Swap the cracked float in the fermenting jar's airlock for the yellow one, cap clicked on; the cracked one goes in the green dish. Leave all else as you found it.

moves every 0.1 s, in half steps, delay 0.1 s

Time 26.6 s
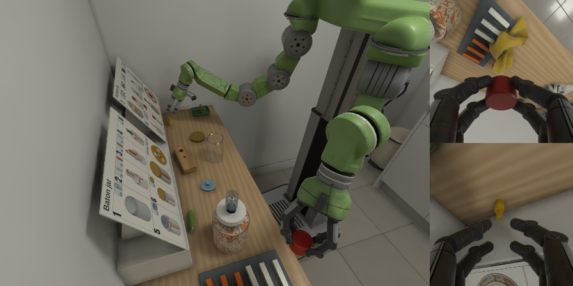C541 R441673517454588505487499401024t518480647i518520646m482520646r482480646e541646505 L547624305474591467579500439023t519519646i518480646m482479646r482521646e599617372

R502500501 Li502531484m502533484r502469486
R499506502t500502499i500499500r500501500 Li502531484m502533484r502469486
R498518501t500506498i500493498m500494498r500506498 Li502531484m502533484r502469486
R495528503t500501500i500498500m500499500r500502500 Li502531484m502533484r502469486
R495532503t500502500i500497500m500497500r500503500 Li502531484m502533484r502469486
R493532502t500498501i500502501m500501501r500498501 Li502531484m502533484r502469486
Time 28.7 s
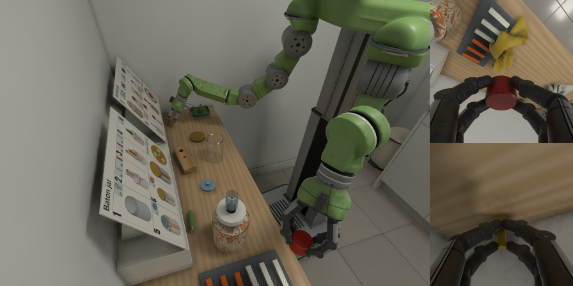C541 R438690518454588505487499401000t518494647i518507647m482514647r482488647e542648505 L546624305475591467579500439023t519519646i518480646m482479646r482521646e599617372

R502476501t500502498i500496498m500492498r500508498 Li502531484m502533485r502469486
R502476501 Li502531484m502533485r502469486
R502476501i500497498 Li502531484m502533484r502469486
R502476501 Li502531484m502533484r502469486
R502476501 Li502531484m502533484r502469486
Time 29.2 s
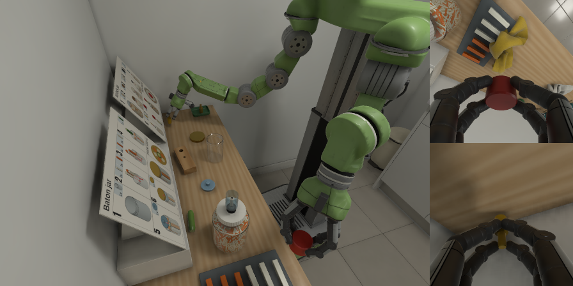C541 R438684518453588505487499401000t518494646i518507646m482513647r482489647e541647505 L546624305474591467579500439023t519519646i518480646m482479646r482521646e599617372

R502476501 Li502532484m502533485r502469486
R500476500i500497499 Li502532484m502533485r502469486
R502482501 Li502531484m502533484r502469486
Li502531484m502533484r502469486
Li502531484m502533484r502469486
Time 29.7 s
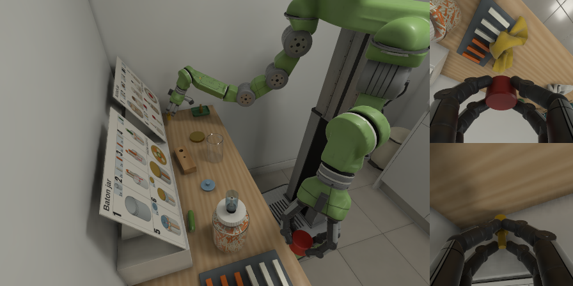C541 R438679518453588505487499401000t518494646i518507646m482513647r482489647e540646505 L546624305475591467579500439023t519519646i518480646m482479646r482521646e599617372

Li502532484m502533485r502469486
Li502532484m502533485r502469486
R504490493500498500500 Li502532484m502533484r502469486
R511474482500494500500 Li502532484m502533484r502469486
R520454466500490500500 Li502531484m502533484r502469486
R529438448500484500500 Li502531483m502533484r502469486
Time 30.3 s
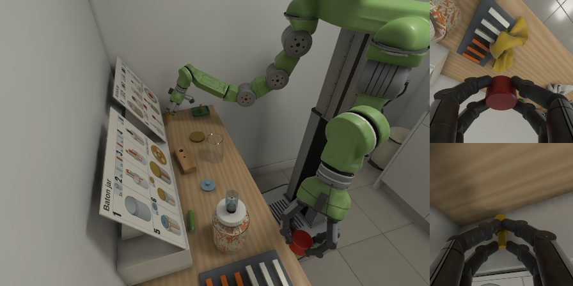C541 R439674514453588503491499400000t518494646i518507646m482513647r482489647e541646504 L546624306475591467579500439023t519519646i518480646m482479646r482521646e599617372

R536432431500480500500 Li502532484m502533485r502469486
R541434422501478498500 Li502532484m502533485r502469486
R545442415501478498500 Li502531484m502533484r502469486
R547452409499478498500 Li502531484m502533484r502469486
R548462404499478498500 Li502532484m502533484r502469486
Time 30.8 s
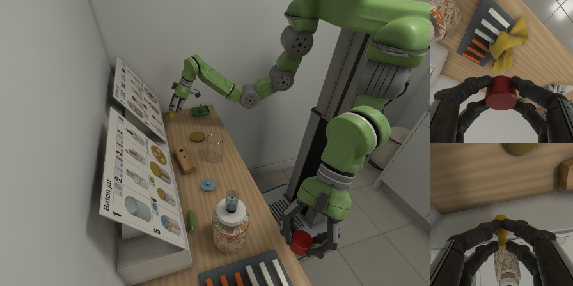C541 R450659493453588495510500401000t518494646i518507646m482513647r482489647e544645498 L547624305475591467579500439023t519519646i518480646m482479646r482521646e599617372

R548468404499478498500 Li502532484m502533484r502469486
R551470402499478498500 Li502532484m502533484r502469486
R551470402499478498500 Li502531484m502533484r502469486
R550470404499478498500 Li502531484m502533484r502469486
R550472404499478498500 Li502532484m502533485r502469486
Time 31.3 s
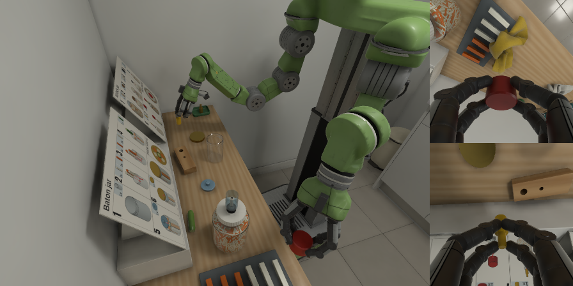C541 R463651467456589486529499404000t518494646i518507646m482513647r482489647e548644489 L547624305475591467579500439023t519519646i518480646m482479646r482521646e599617372

R551472402499478498500 Li502532484m502533485r502469486
R550470404500478500500 Li502532484m502533484r502469486
R550470404500478500500 Li502532483m502533484r502469486
R550472404499478498500 Li502532483m502533484r502469486
R548472404499478498500 Li502532483m502533484r502469486
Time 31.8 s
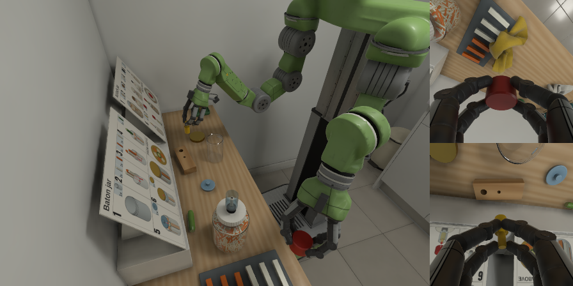C541 R476643440461589478548499412000t518494646i518507646m482513647r482489647e551640480 L547624305475591467579500439023t519519646i518480646m482479646r482521646e599617372

R548470406499478498500 Li502532484m502533485r502469486
R550470406498478499500 Li502532484m502533485r502469486
R550470406498478499500 Li502532483m502533484r502469486
R550470404498478499500 Li502532483m502533484r502469486
R550470406499478498500 Li502532483m502533484r502469486
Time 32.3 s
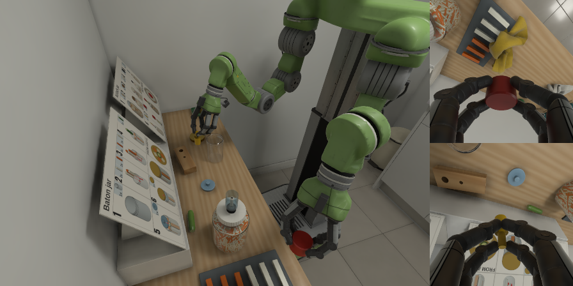C541 R489636414467590471564499423000t518494646i518507646m482513647r482489647e552633468 L547624305475591467579500439023t519519646i518480646m482479646r482521646e599617372

R550472406499478498500 Li502532483m502533484r502469486
R550470406496478499500 Li502532483m502533484r502469486
R550472406496478499500 Li502532483m502533484r502469486
R550472406498478499500 Li502532483m502533484r502469486
R549474408498478499500 Li502532483m502533484r502469486
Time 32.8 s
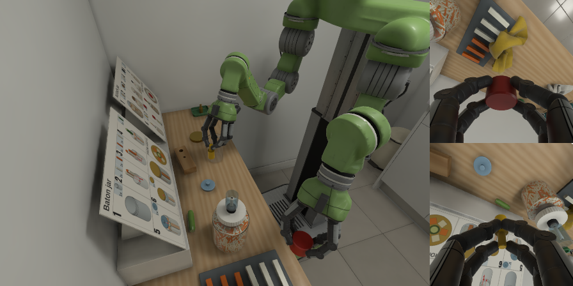C541 R500630390474590465576497436000t518494646i518507646m482513647r482489647e552627457 L547624305475591467579500439023t519519646i518480646m482479646r482521646e599617372

R550474406498478499500 Li502532483m502533484r502469486
R547476407498480499500 Li502532483m502533484r502469486
R547480409498480499500 Li502532483m502533484r502469486
R540484424496482499500 Li502532483m502533484r502469486
R531486444496486499500 Li502532483m502533484r502469486
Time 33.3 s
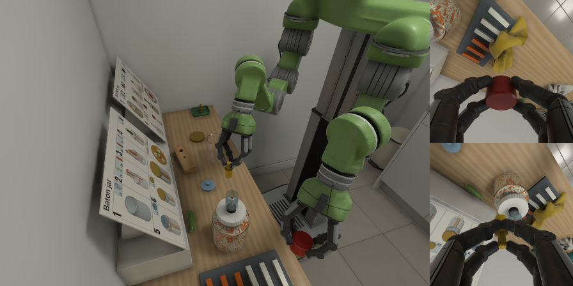C541 R513624364482590461587497451000t518494646i518507646m482513647r482489647e554618442 L547624305474591467579500439023t519519646i518480646m482479646r482521646e599617372

R519492470 Li502532483m502533484r502469486
R509496490 Li502532483m502533484r502469486
R501498502498498501500 Li502532483m502533484r502469486
Li502532483m502533484r502469486
Li502532483m502533484r502469486
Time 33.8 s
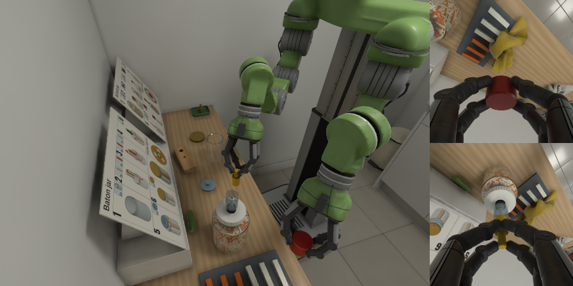C541 R516623358484590459590496456000t518494646i518507646m482513647r482489647e555615437 L547624305474591467579500439023t519519646i518480646m482479646r482521646e599617372

L501498502i502532483m502533484r502469486
Li502532483m502533484r502469486
R499498498 Li502532483m502533484r502469486
R494498486 Li502532483m502533484r502469486
R489500474 Li502532483m502533484r502469486
R487502467 Li502532483m502533484r502469486
